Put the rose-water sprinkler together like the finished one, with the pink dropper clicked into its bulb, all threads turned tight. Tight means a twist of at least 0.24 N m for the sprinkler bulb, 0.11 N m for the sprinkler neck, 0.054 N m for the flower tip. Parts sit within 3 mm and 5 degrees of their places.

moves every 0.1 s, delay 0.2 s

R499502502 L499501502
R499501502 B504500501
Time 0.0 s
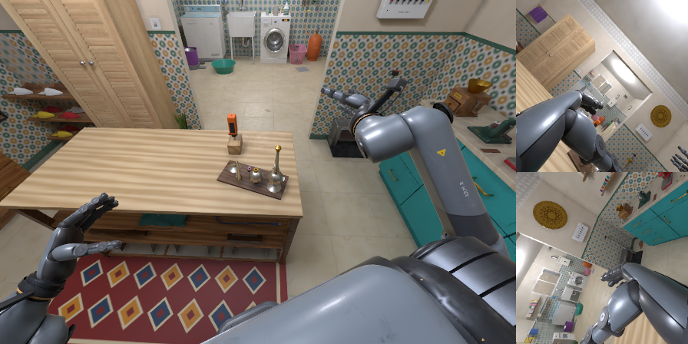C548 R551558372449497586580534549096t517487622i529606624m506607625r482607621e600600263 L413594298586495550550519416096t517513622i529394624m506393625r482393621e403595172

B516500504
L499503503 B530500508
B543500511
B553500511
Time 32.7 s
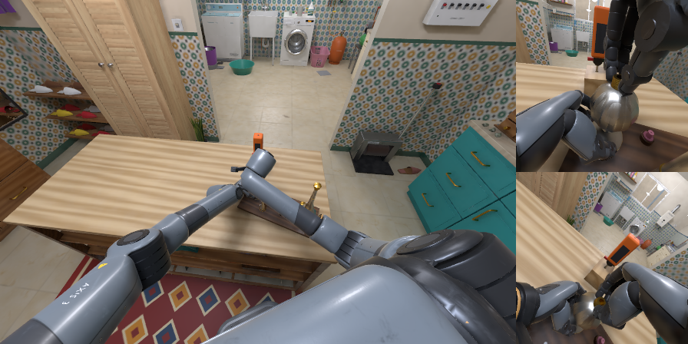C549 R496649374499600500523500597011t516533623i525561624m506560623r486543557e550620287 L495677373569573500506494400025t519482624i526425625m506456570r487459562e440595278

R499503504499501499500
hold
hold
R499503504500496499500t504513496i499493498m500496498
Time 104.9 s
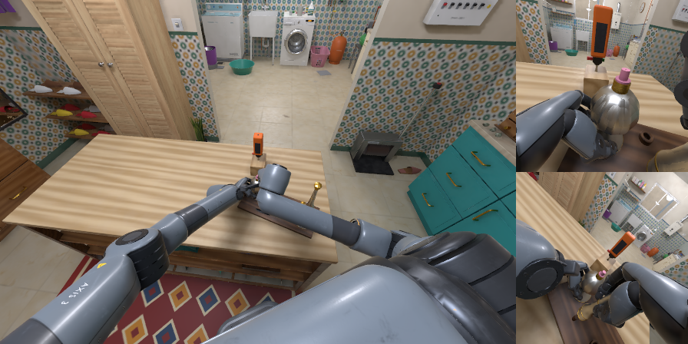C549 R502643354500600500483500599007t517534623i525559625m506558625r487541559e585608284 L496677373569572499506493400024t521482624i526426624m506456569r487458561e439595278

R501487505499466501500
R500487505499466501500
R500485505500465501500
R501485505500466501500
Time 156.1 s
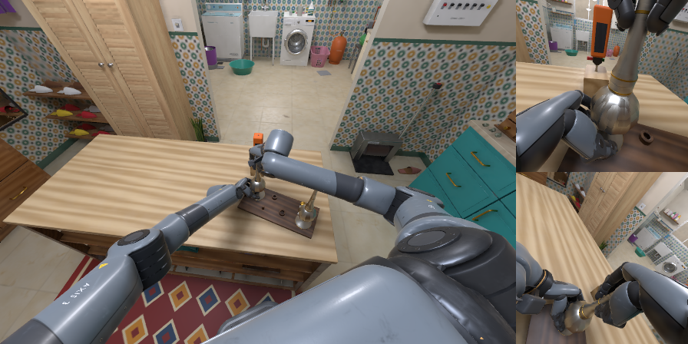C549 R497635373500600500457500590006t514536623i525558624m506559624r487541558e584595303 L496677373569572499506493400025t522482624i526426625m506456569r487458561e440595278

R500503504499503500500
R500503504499503500500
R500503503499503500500t511535482r500501499
R500503504499503500500
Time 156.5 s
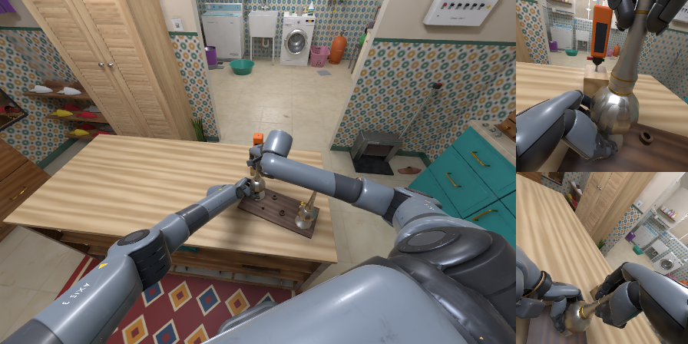C549 R497635373500600500461500592006t514536622i524558624m506559624r487542557e583596303 L496677373569572499506493400024t521482624i526426625m506456569r487458561e440595278

R500504504500503499500
R500504504500503499500
R501503504499503500500
R500504504500500500500
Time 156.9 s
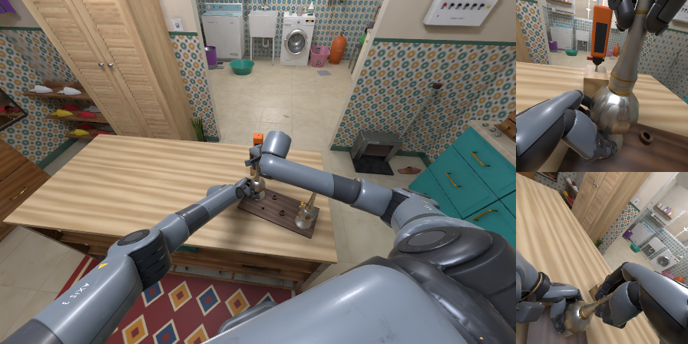C549 R496635373500600500464500593006t514535623i524558624m506559624r486543556e582596303 L496677373569572499506493400024t521481624i526425625m506456569r487458561e440595278

hold
Rt512535482
hold
hold
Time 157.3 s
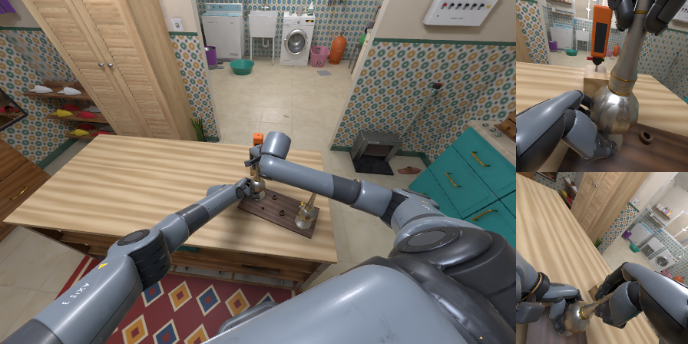C549 R496635373500600501463499593006t515535623i524558624m506558624r486543556e582596303 L496677373569572499506493400024t521481624i526425625m506456569r487458561e440595278

R500503504t511530485i499486494m500484491
R500502504t505513496i499494498m500493497
R500501504t500499500i500501500m500501500
R500499504t500499500i500501500
R500491503t500499500i500502500m500502500
R501482504499500500500t500499500i500502500m500503500
R507475507t500496500i500504500m500505500r500500501
R515474512499497500500t501490500i501510500m500510500r500499505
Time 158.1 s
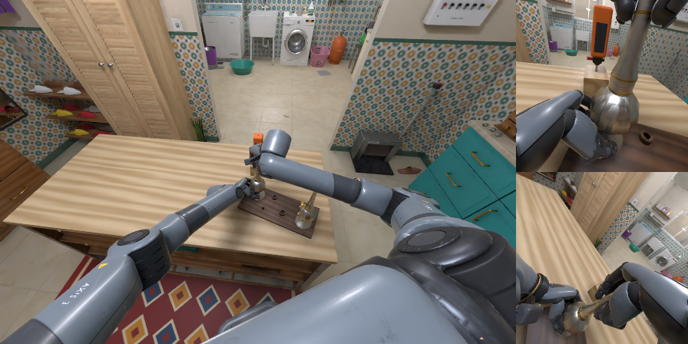C549 R496631373500600501463499593011t514533623i525560624m506560625r486543556e583595304 L496677373569572499506493400024t521482624i526426625m506456569r487458561e440595278

R524490517499484500500t502486500i501515500m500514500r500497506
R530508521499472500500t502488500m500512500r500498507
R535521524499468500500r500499505
R538527525500469500500r500500504
